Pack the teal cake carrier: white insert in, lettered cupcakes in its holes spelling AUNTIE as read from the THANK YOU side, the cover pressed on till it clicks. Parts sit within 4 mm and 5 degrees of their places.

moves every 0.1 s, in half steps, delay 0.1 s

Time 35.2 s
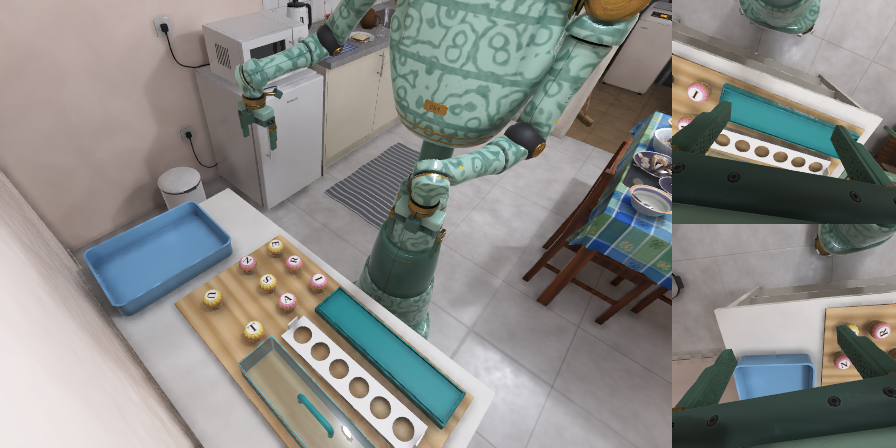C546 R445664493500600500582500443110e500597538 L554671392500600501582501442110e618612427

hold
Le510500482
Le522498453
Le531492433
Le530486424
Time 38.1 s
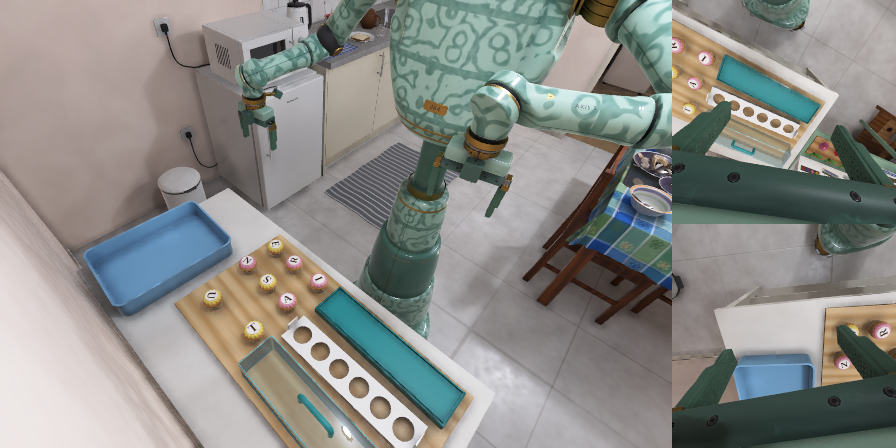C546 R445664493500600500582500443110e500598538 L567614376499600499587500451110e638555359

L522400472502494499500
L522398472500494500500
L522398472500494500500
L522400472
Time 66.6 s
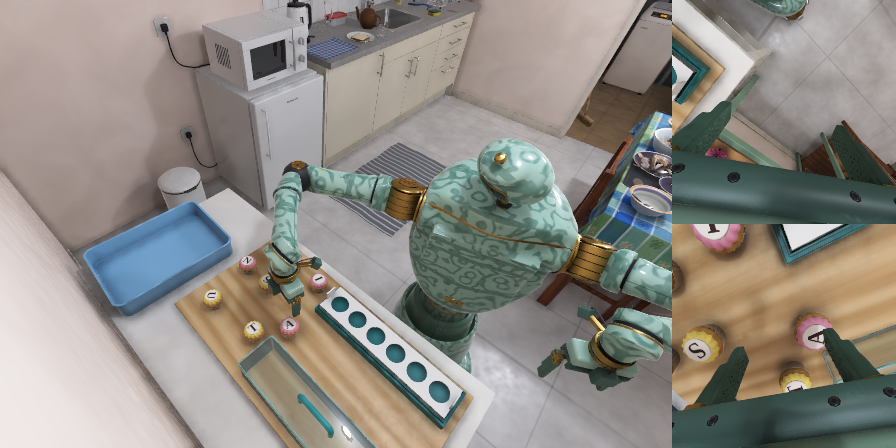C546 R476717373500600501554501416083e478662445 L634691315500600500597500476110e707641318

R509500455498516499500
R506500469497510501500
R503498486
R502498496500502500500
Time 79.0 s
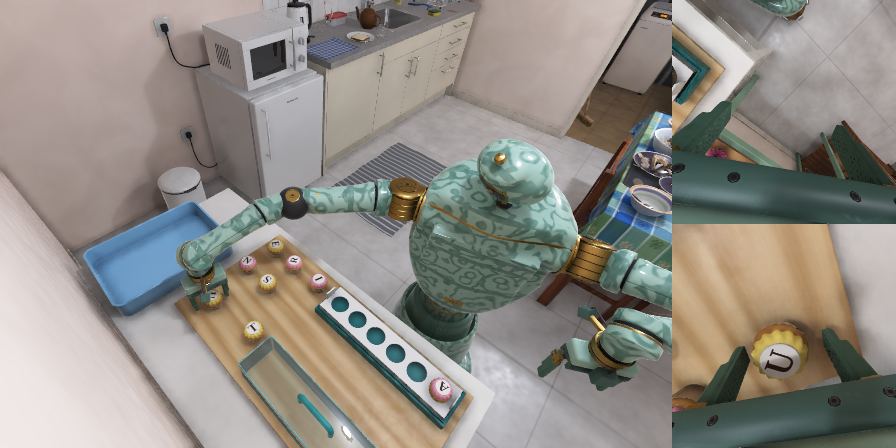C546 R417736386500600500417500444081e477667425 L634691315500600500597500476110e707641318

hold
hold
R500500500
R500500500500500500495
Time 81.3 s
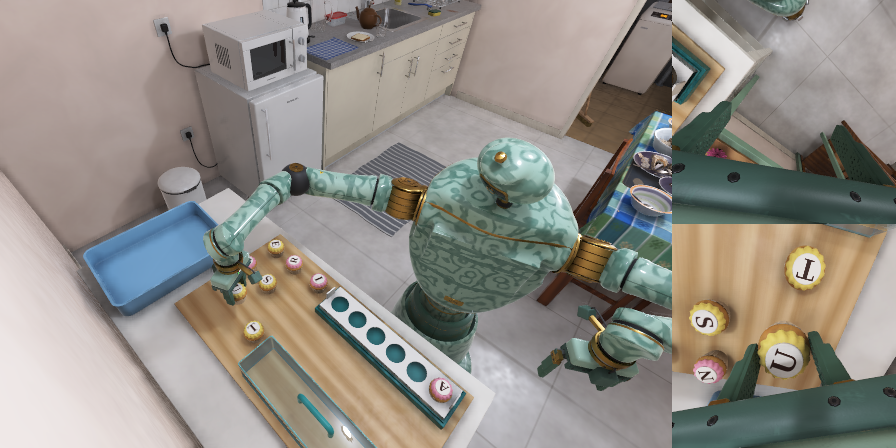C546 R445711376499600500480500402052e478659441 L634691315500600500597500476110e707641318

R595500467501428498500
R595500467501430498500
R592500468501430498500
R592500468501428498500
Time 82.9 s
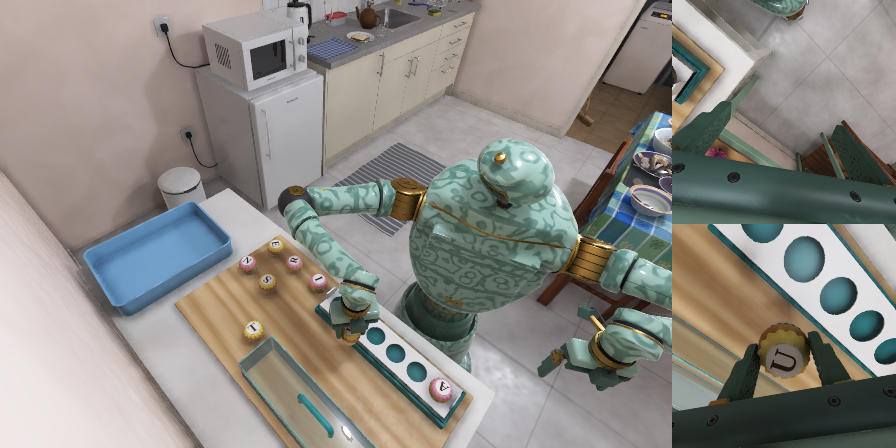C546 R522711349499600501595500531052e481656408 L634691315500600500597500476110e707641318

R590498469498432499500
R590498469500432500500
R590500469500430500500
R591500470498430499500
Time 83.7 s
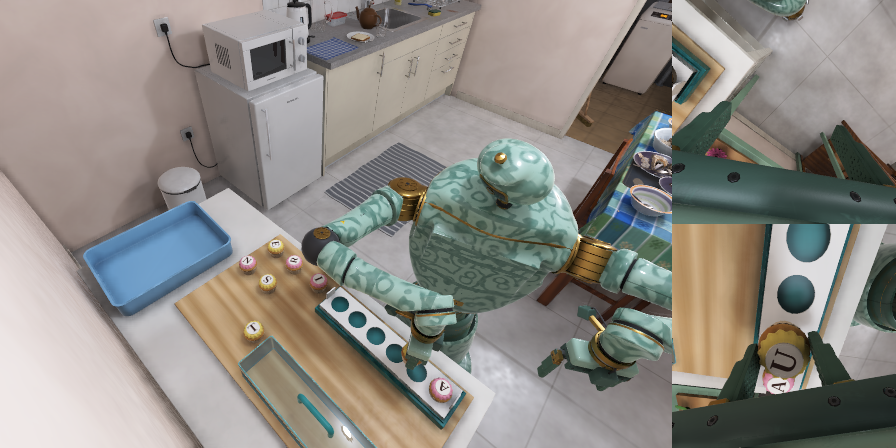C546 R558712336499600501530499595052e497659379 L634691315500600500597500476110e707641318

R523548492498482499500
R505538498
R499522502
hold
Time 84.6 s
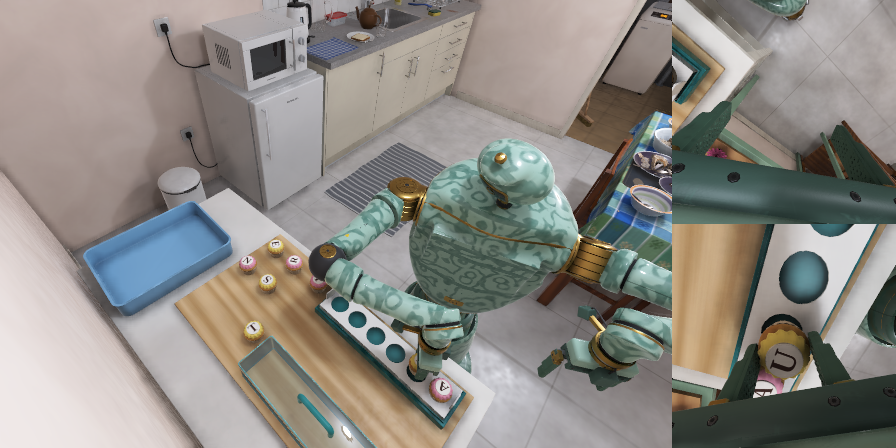C546 R562723335500600500519500598052e501668374 L634691315500600500597500476110e707641318

R499524497
R500522500500500500500
R502518501
hold
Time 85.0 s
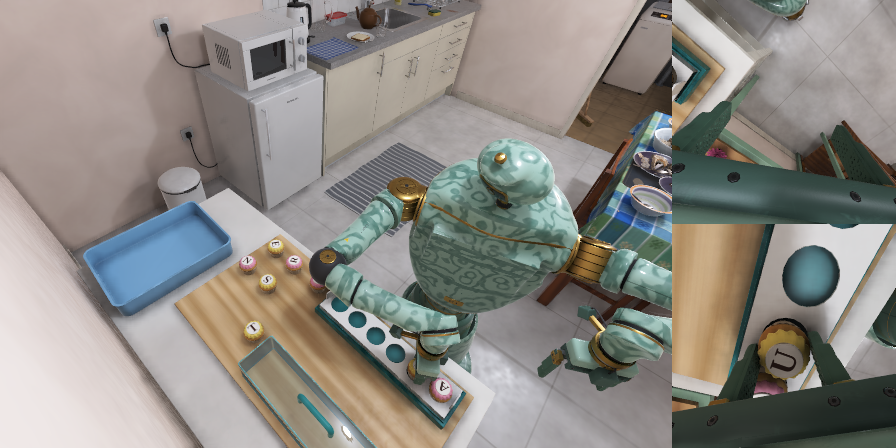C546 R562728334500600500519500598052e501672374 L634691315500600500597500476110e707641318

hold
R499500502
hold
R500500500500500500520
hold
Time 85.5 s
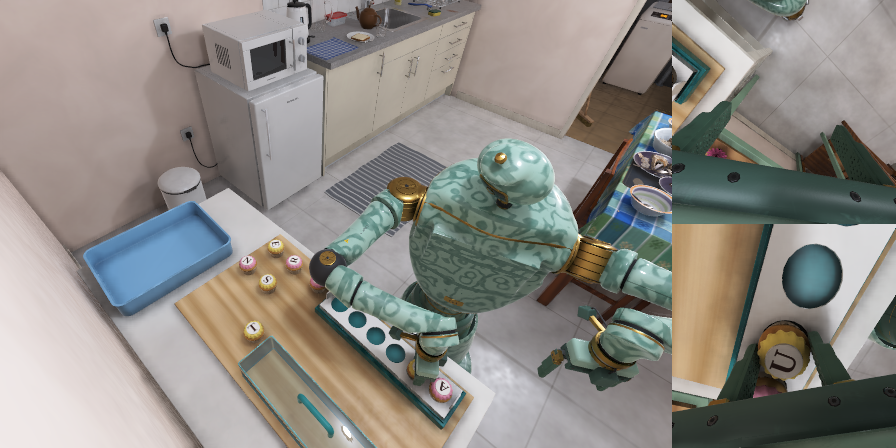C546 R562729334500600500519500598052e501673374 L634691315500600500597500476110e707641318

hold
hold
R501496503
R501480503
R498460504502502501500
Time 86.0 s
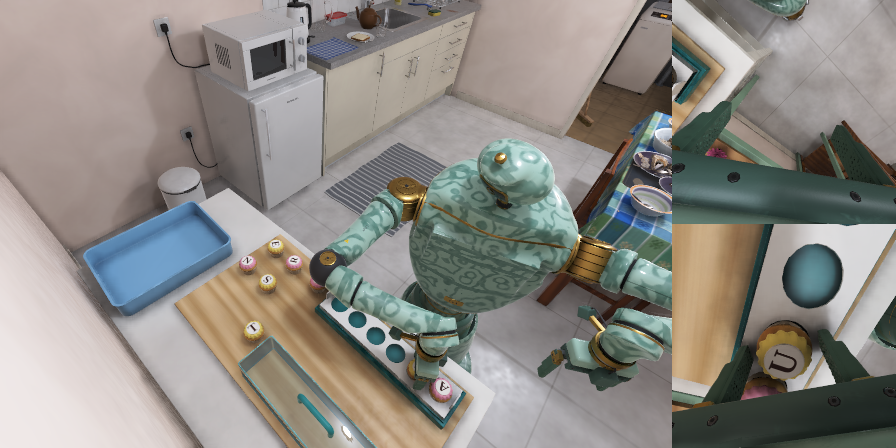C546 R562729334500600500519500598072e501672374 L634691315500600500597500476110e707641318

R488440509502510501500
R473432520500522500500
R446452537500542500500
R423482554500560500500e439476574
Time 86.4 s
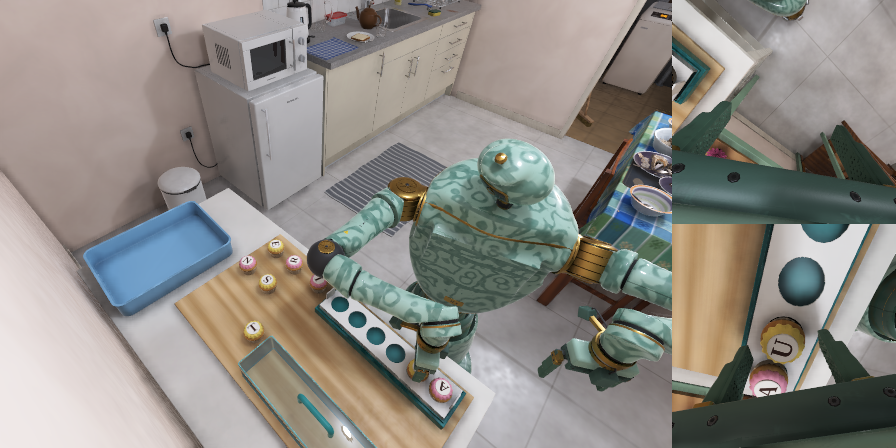C546 R558717337500600500530500595072e496661379 L635691315500600500597500476110e707641318

R412498562501568498500e435490590
R411500563501570498503
R411500563502572501500
R413502564502572501500
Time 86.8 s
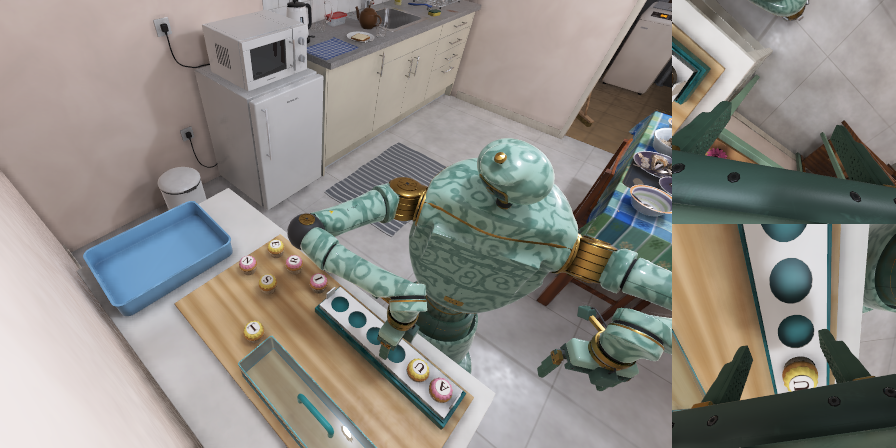C546 R542716348500600499567500574076e486659394 L634691315500600500597500476110e707641318

R411502563503570499500
R409502562503570499500
R411502563502572501500
R410502565502572501500
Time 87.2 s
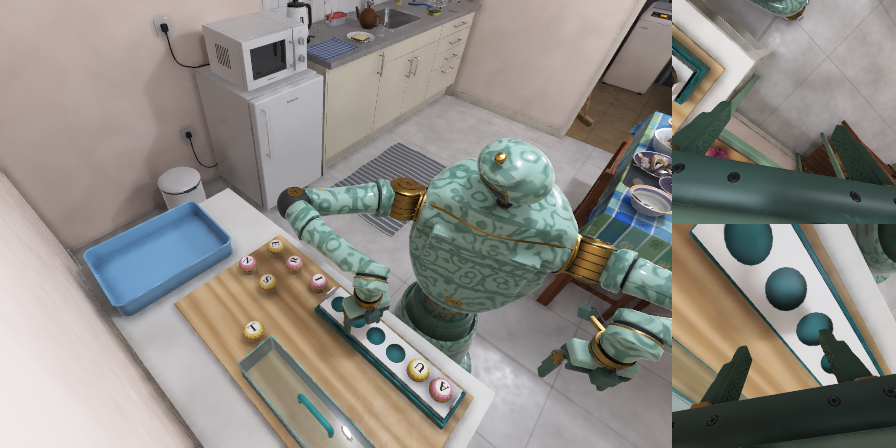C546 R521716362501600500597499525075e477659423 L634691315500600500597500476110e707641318

R410500565502572501500
R410502565502572501503
R411502563502570501500
R411502563502570501500
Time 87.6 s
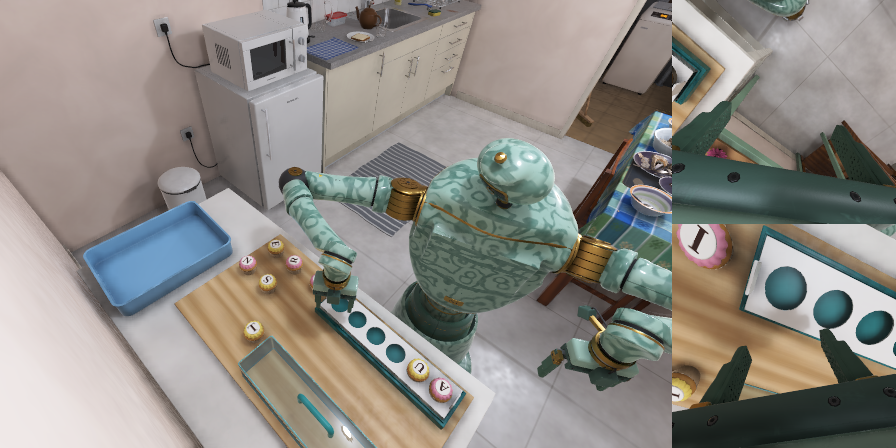C546 R505716374500600500598500479079e477661441 L634691315500600500597500476110e707641318

R410502565502572501500
R408502564500572500500
R408502564500570500500
R410502565502570501500
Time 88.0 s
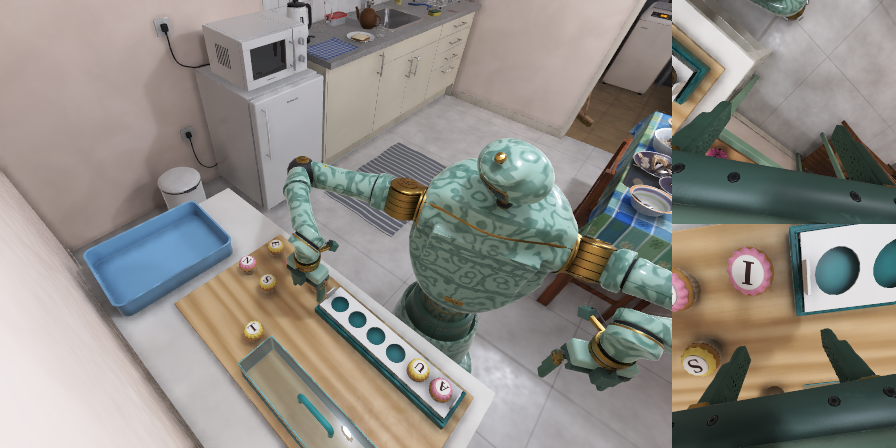C546 R487717387501600500575499433078e482665459 L634691315500600500597500476110e707641318

R410500565502572501500
R410500565502572501503e519512540
R410502565502572501500e517512532
R410502565502570501500e513508523
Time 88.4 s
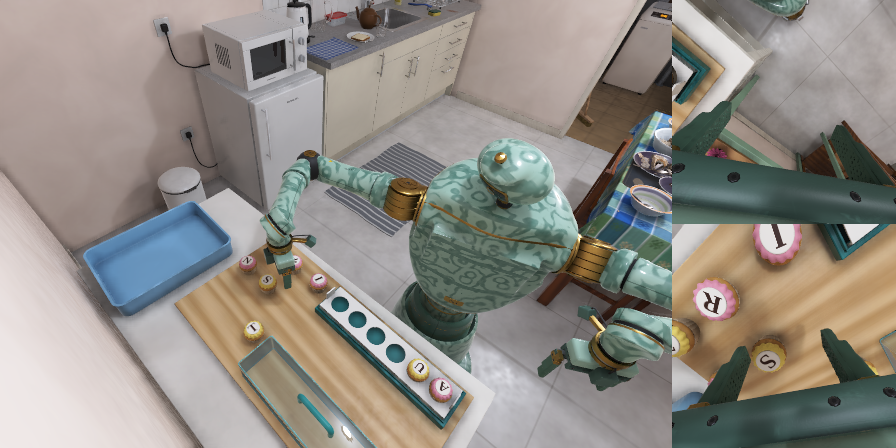C546 R466717401501600500525499403081e488668471 L634691316500600500597500476110e707641318

R411500563502570501500e509502516
R416500563501568503500e505502507
R425502555501560503500e502502505
R438502546502550501500
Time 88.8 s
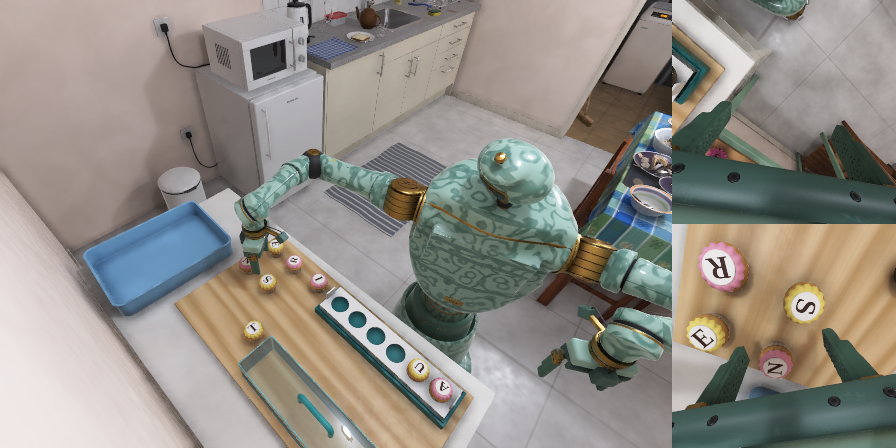C546 R450717413501600500481500402081e489669473 L634691316500600500597500476110e707641318

R454500534502536501500
R469500524501524503500
R483500511501514503500
hold
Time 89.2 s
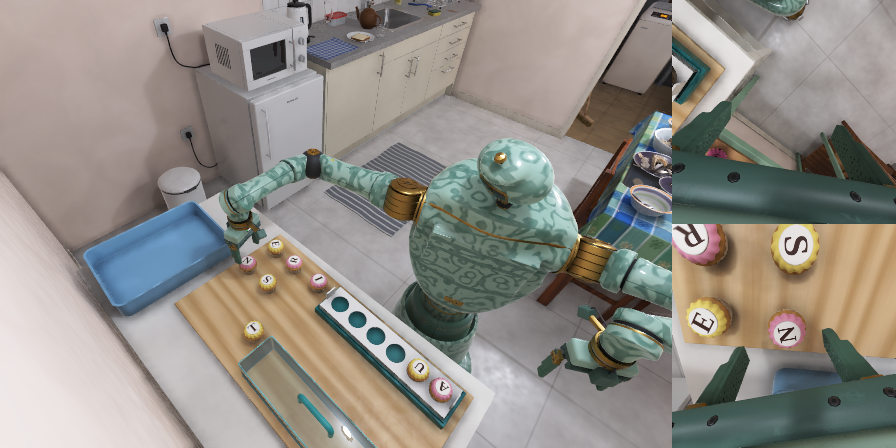C546 R439717420501600500455500411081e489668472 L634691315500600500597500476110e707641318

hold
hold
R500512500
R499526497
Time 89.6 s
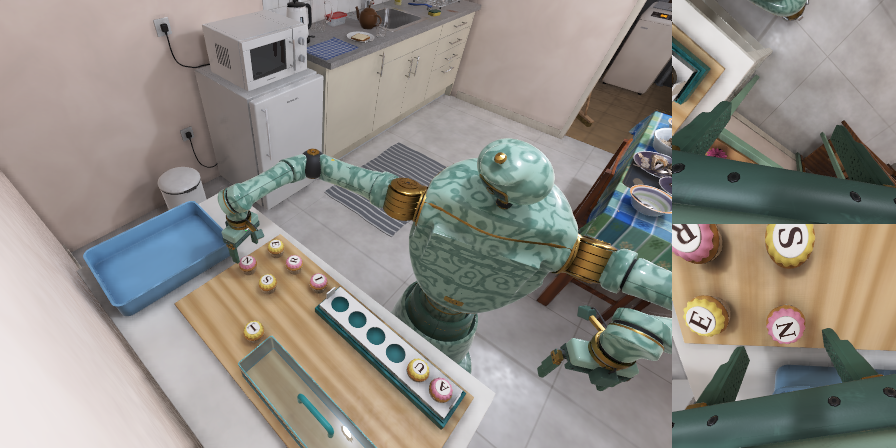C546 R438718420500600500452500412081e489668472 L634691315500600500597500476110e707641318

R498542495
R497554494
R497556496
R500550500
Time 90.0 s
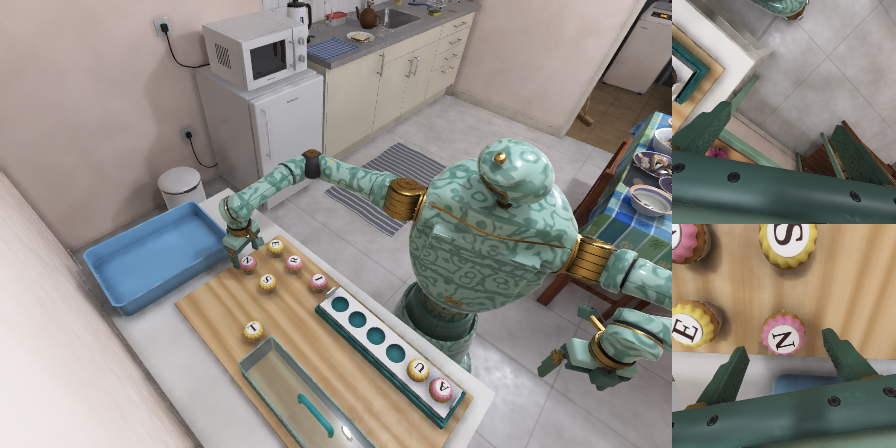C546 R438726419500600501452501412081e488668471 L634691315500600500597500476110e707641318

R501538503
R499526502
R500514500
hold
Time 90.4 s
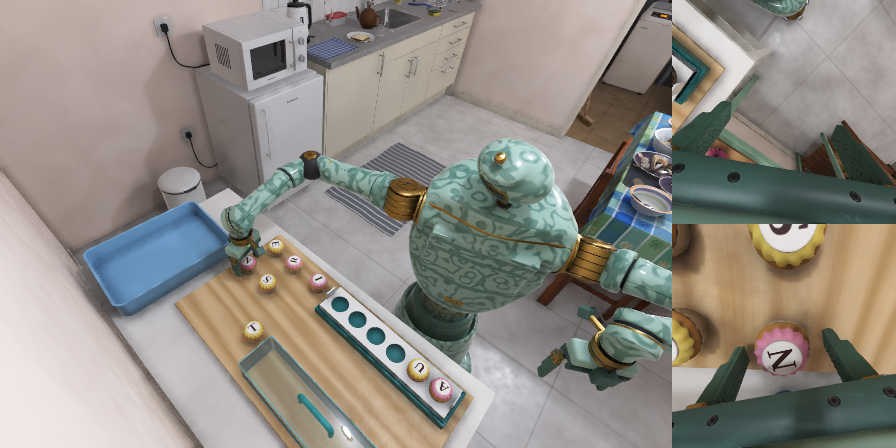C546 R438735419500600500452501412081e488668471 L634691316500600500597500476110e707641318

hold
hold
R500498500500500500474
Re501506503
hold
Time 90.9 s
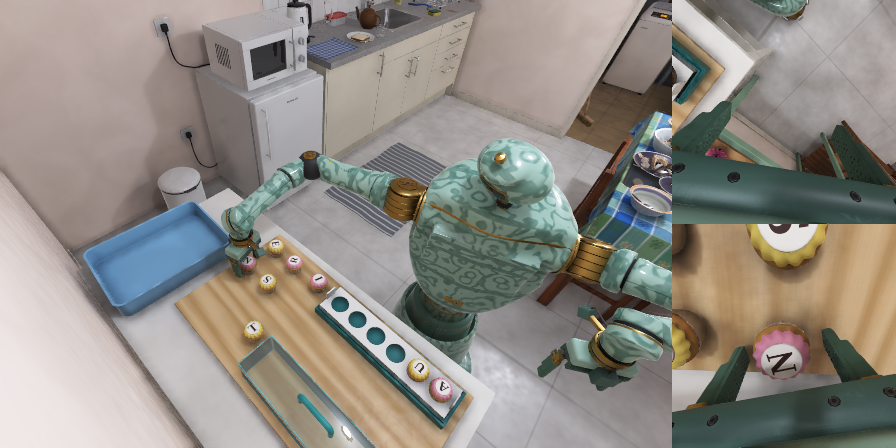C546 R438735419500600500452500412068e488668470 L634691315500600500597500476110e707641318

hold
hold
hold
R502500501500500500496
hold
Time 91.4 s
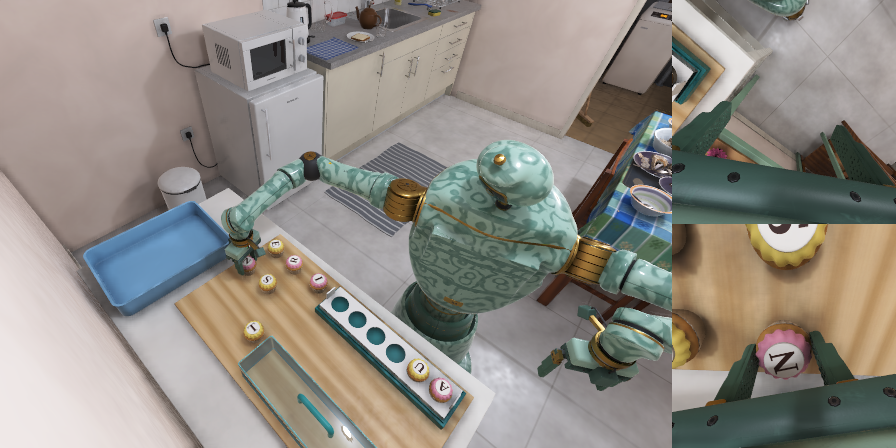C546 R438735419500600500452500412056e488669471 L634691316500600500597500476110e707641318

hold
hold
hold
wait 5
R500480500
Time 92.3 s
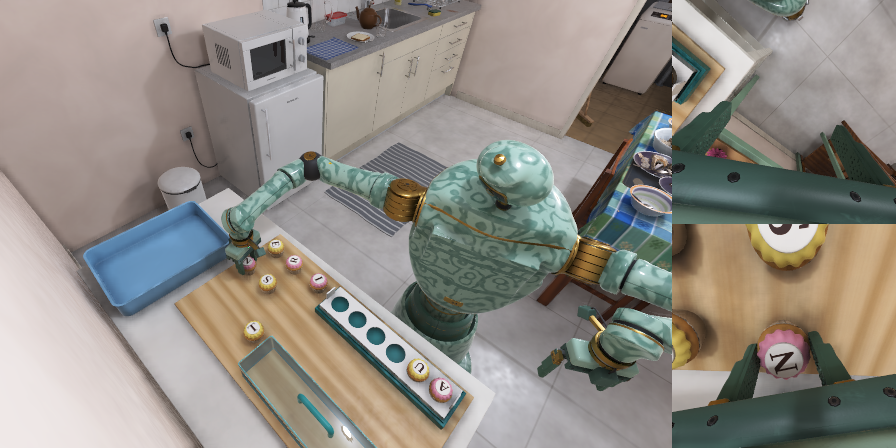C546 R438735419500600500452500412053e488669471 L634691315500600500597500476110e707641318

R500458500
R502430501
R505410498500496500500
R527408483500480500500
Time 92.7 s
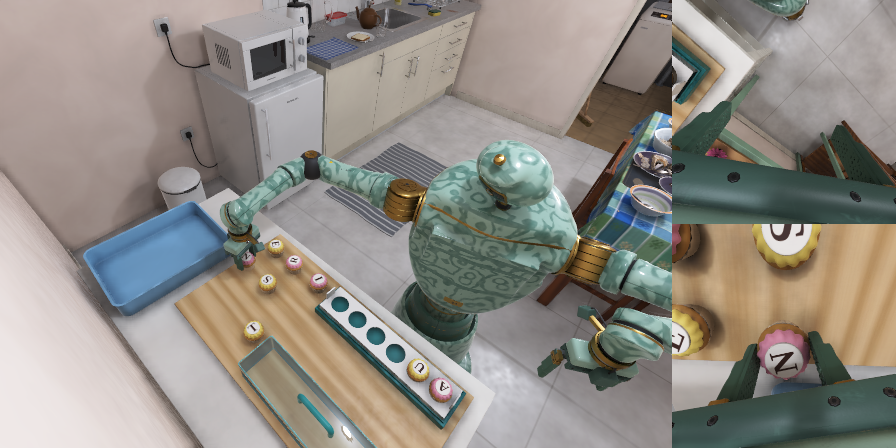C546 R438727419500600500452500412053e488669471 L634691315500600500597500476110e707641318

R555420466500462500500e499500502
R577450451500444500500e499504502
R589480441500434500500e497502496
R595498438501430498500e494498490
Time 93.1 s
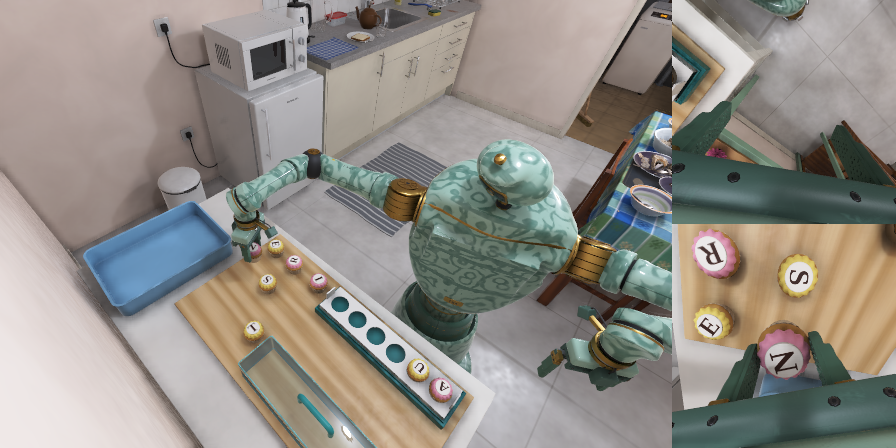C546 R448711413499600499476499403053e489668472 L634691315500600500597500476110e707641318

R598500437501430498500e489498483
R598500437501430498500
R598500437501430498500
R598500437501428498500
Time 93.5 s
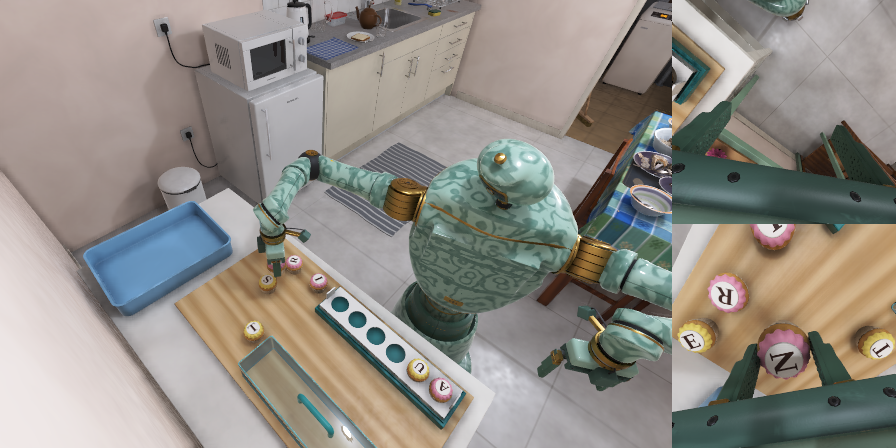C546 R468711400499600500526500403053e487668469 L634691315500600500597500476110e707641318

R598500437500428500500
R600500438498430499500
R600498438499430497500
R600498438501428498500
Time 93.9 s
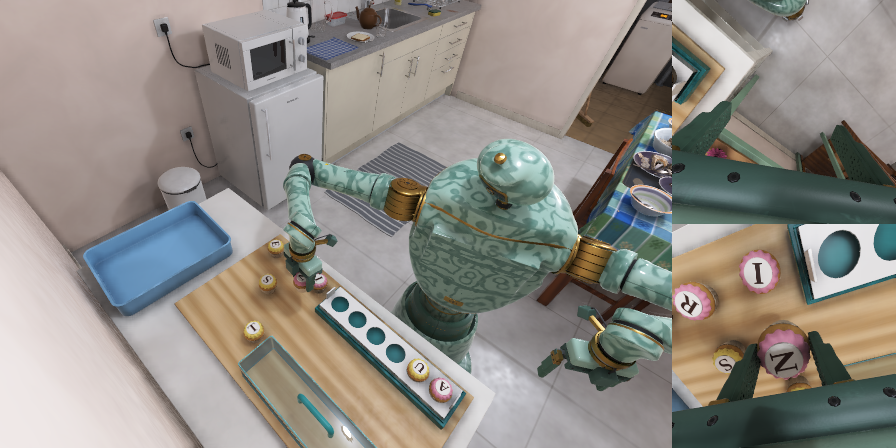C546 R490711385499600500575501433053e480664455 L634691315500600500597500476110e707641318

R598500437500428500500e477476408
R599500435498430499500e485472398
R600498438498430499500
R600500438501428498500
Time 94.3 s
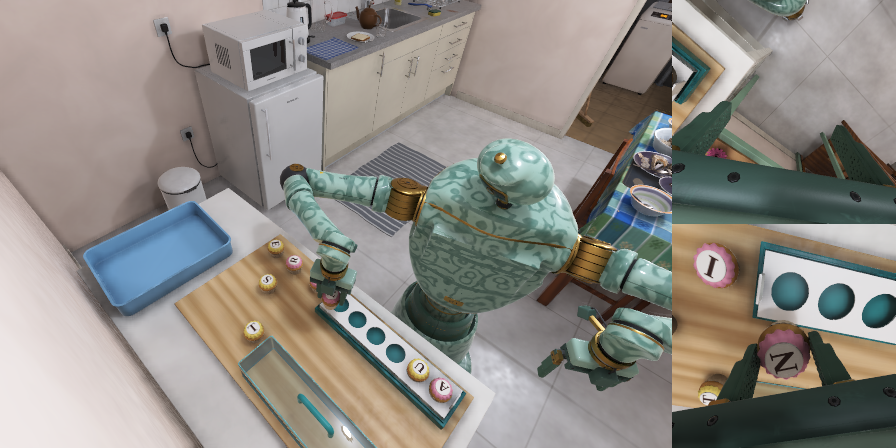C546 R510711372499600500598501479053e477659433 L634691316500600500597500476110e707641318

R600500438501428498500
R600500438498430499500
R599498440498430499500
R598500442498430499500
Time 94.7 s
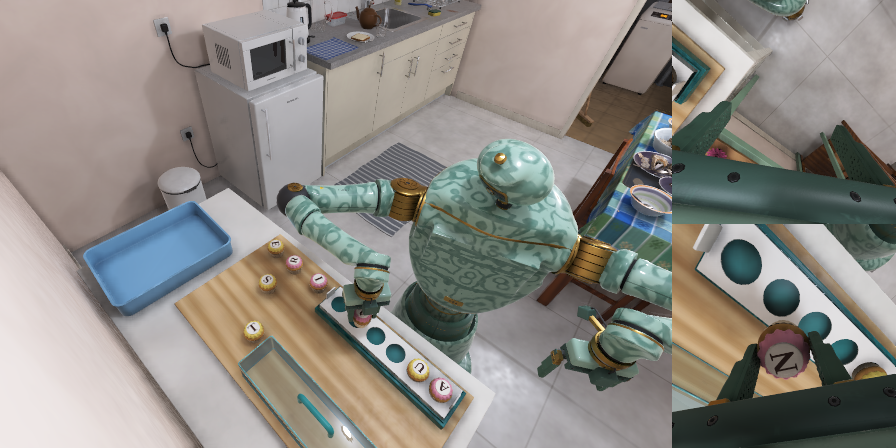C546 R528711361499600500597501524053e479657414 L634691315500600500597500476110e707641318

R592506443498434499500
R574526456500448500500
R550546470500464500500
R526548487499482497500
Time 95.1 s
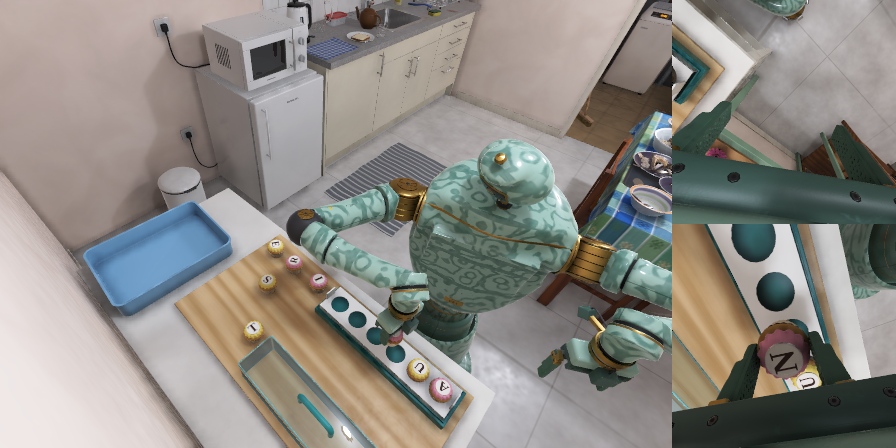C546 R547715349499600501575501566053e489661389 L635691315500600500597500476110e707641318

R509540496
R503522499
R502508501
hold
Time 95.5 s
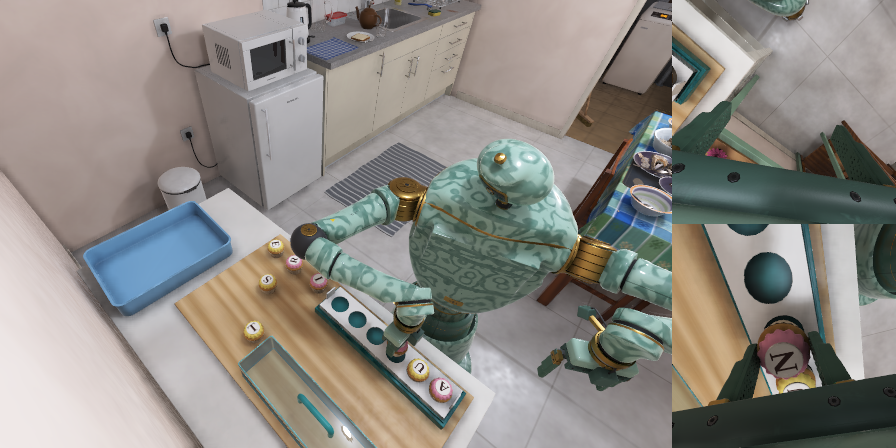C546 R549722347500600500571500570053e489665388 L634691315500600500597500476110e707641318

hold
R502508496
R504518493
R503524495
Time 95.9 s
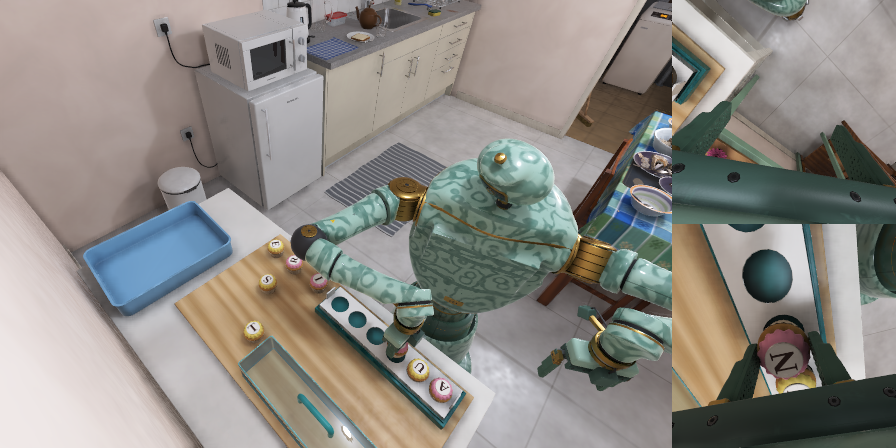C546 R550723347500600500571500570053e489666388 L634691315500600500597500476110e707641318

R501524498
R502524501
R501520503
R499512502
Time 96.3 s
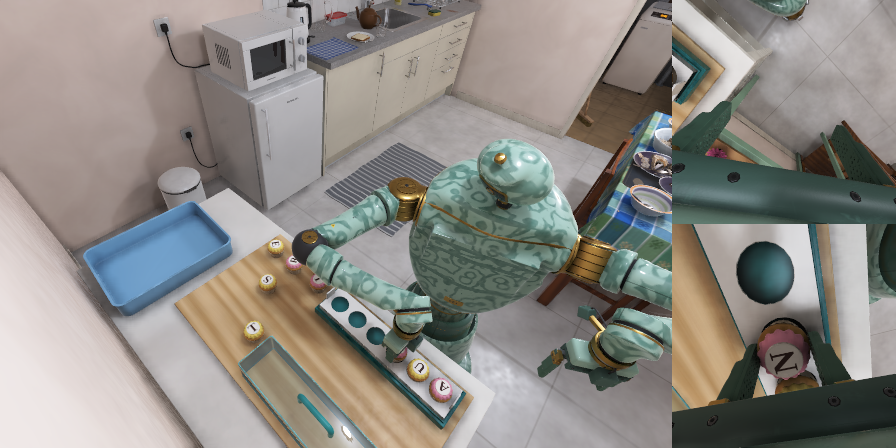C546 R550728346500600500571500570053e490670387 L634691315500600500597500476110e707641318

hold
hold
R502498501499498502519
hold
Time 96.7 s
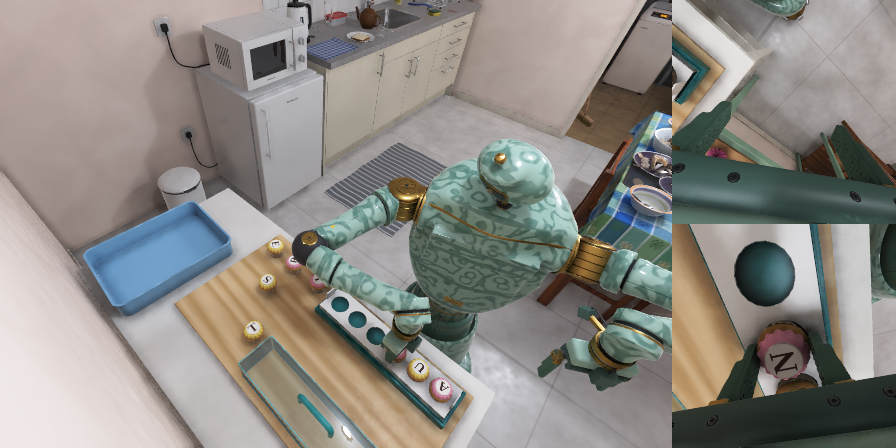C546 R550729346500600500571500570053e490671387 L634691315500600500597500476110e707641318

R500500500500500500500
R500500500
R500496500
R502480501
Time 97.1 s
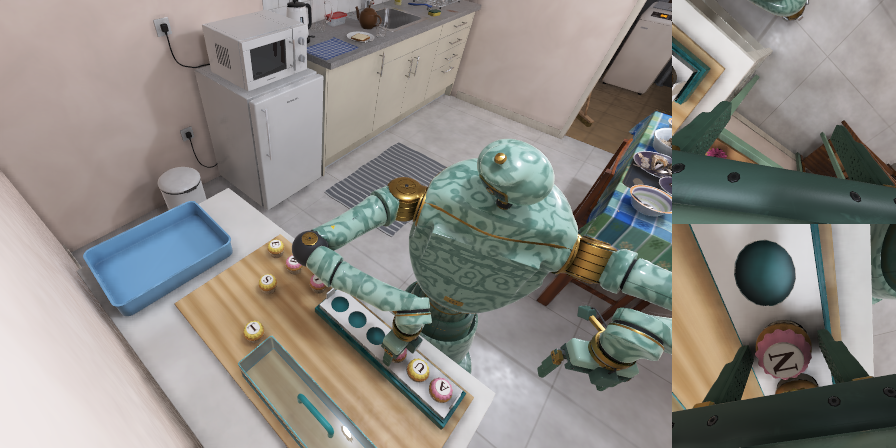C546 R550729346500600500571500570072e490671387 L634691315500600500597500476110e707641318

R499464502
R491444504500506500500
R477432505500516500500
R447450510500534500500e476468544
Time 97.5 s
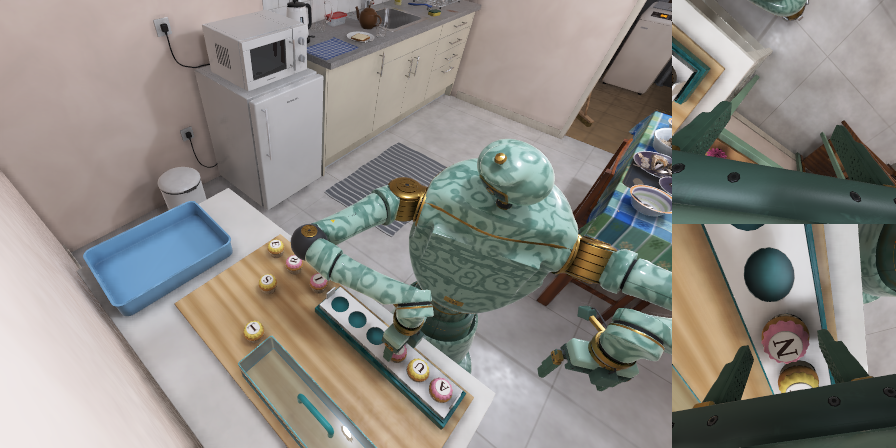C546 R548720347500600500573500568072e489665388 L634691315500600500597500476110e707641318

R418478512500552500503
R401496515500562500500
R396500516500566500500
R397500517500566500500
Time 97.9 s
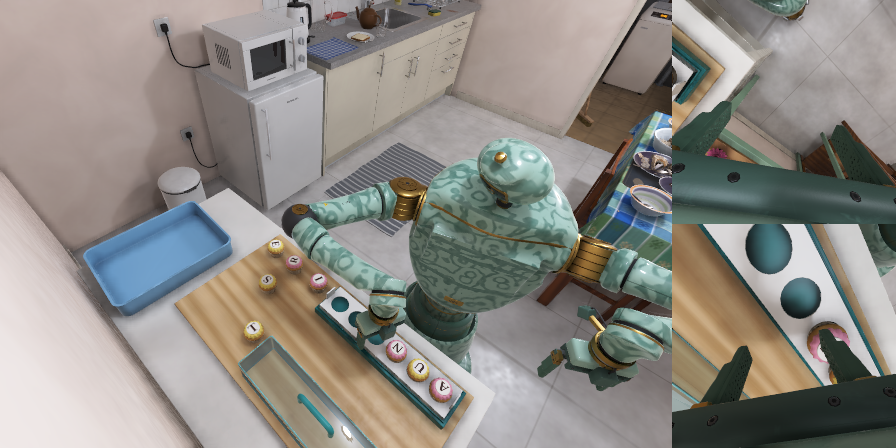C546 R528716349500600499596500530075e481660405 L634691315500600500597500476110e707641318

R397500517500566500500
R398500515500564500500
R398500515502564501503
R398500515502564501500
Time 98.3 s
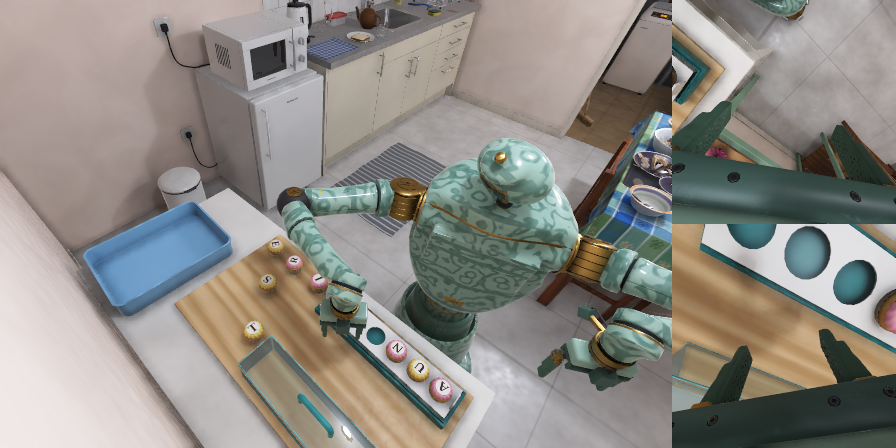C546 R507716353500600500598500482075e478660419 L634691315500600500597500476110e707641318

R397500517500564500504
R397502517499566502500
R398500515499566502505
R398500515500564500500
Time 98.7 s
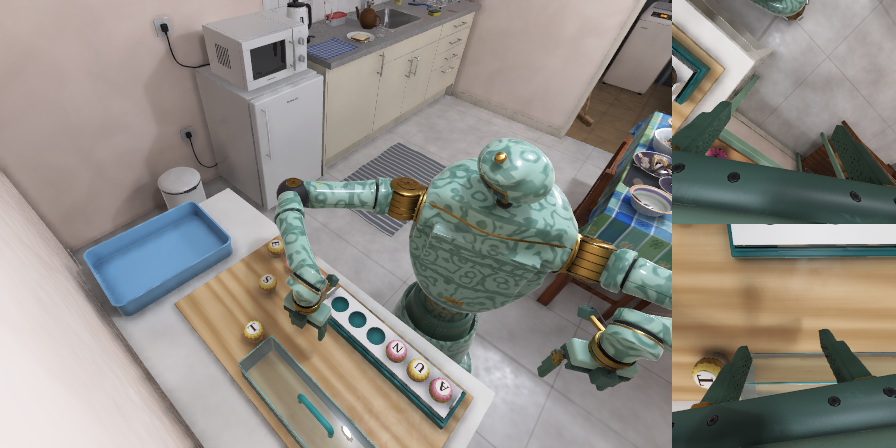C546 R488717356500600500582500443075e477661427 L634691316500600500597500476110e707641318

R398500515500564500503
R400500516499562502500
R406500515499560502500
R420500513499552502500
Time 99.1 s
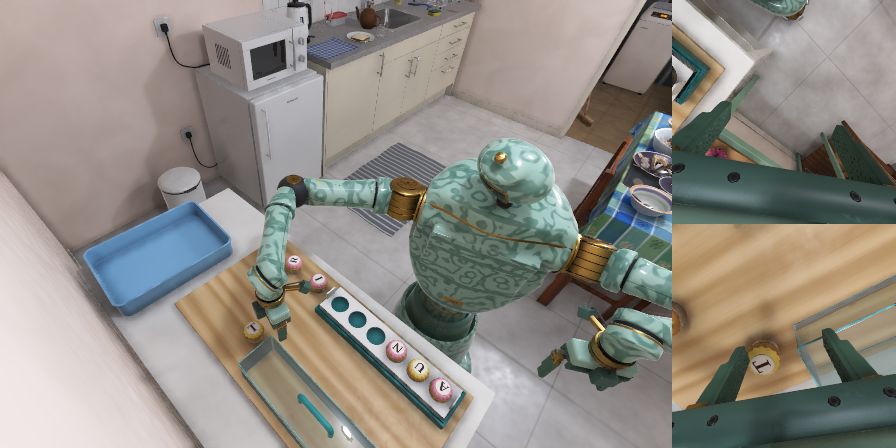C546 R466717359500600500547500412081e477661430 L634691315500600500597500476110e707641318

R435500510499542502500
R453500506499530502500
R470498504500520500500
R486498501
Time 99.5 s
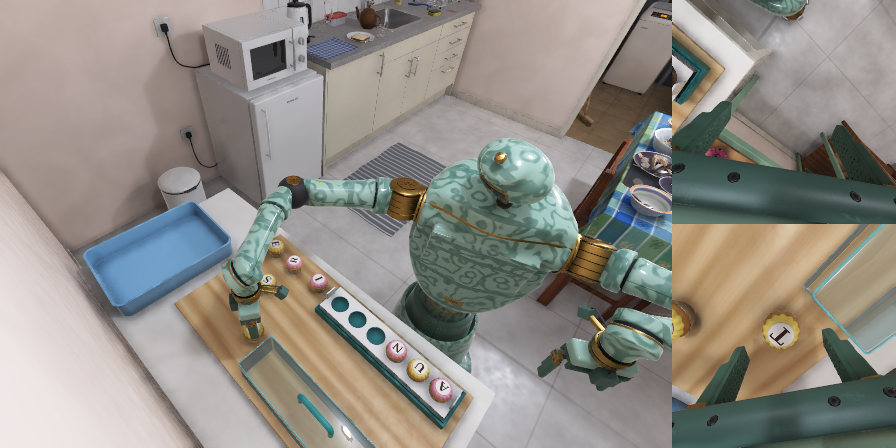C546 R453717361500600500520500402081e477662430 L634691315500600500597500476110e707641318

hold
R500500500499500502500
hold
hold
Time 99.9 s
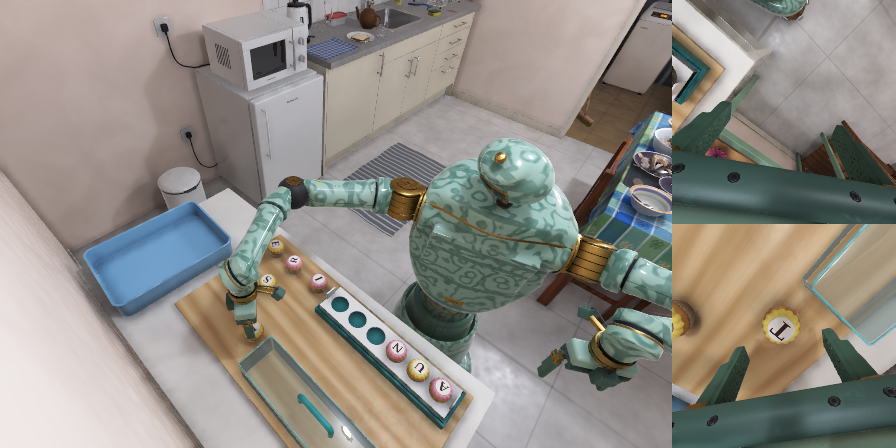C546 R452717361500600499518500402081e477662429 L634691315500600500597500476110e707641318

R501512503502500501500
R501528503
R501544503
R502554501
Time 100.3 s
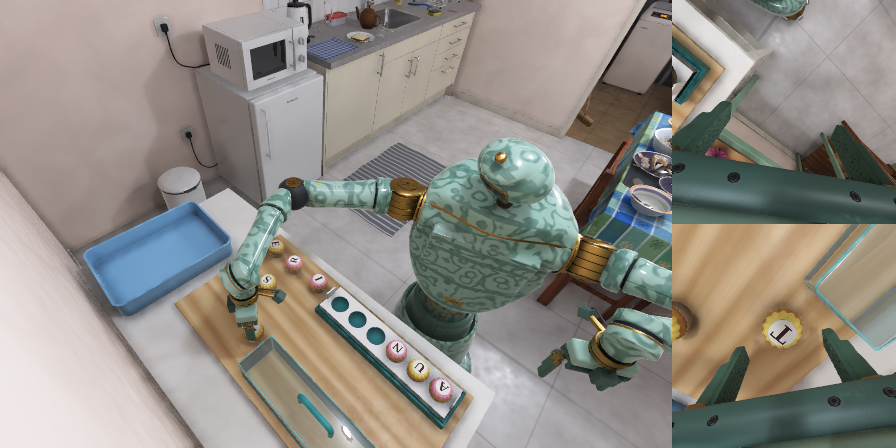C546 R452723361499600500517501402081e477663429 L634691315500600500597500476110e707641318

R501556503
R499552502
R500540500
R500528500
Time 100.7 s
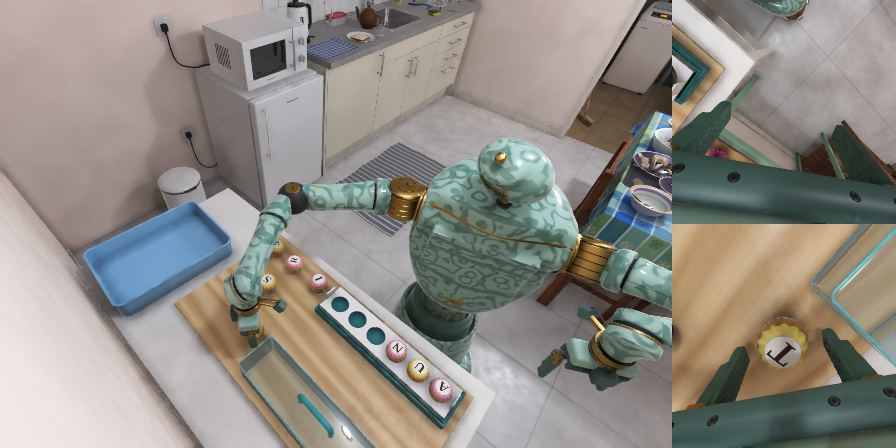C546 R452734361500600500517501402081e477667428 L634691315500600500597500476110e707641318

R502512501
hold
hold
hold
R500500500500500500475
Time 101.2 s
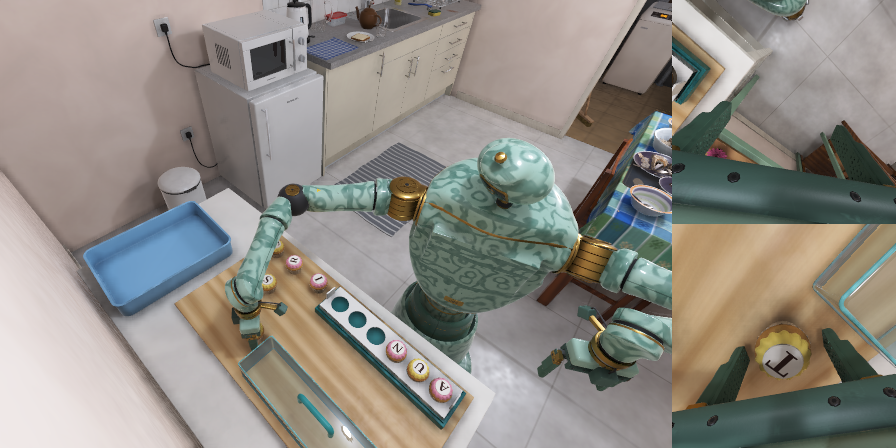C546 R452735361500600500518500402081e477667428 L634691315500600500597500476110e707641318

hold
hold
R500498500500500500497
R500498500500500500495
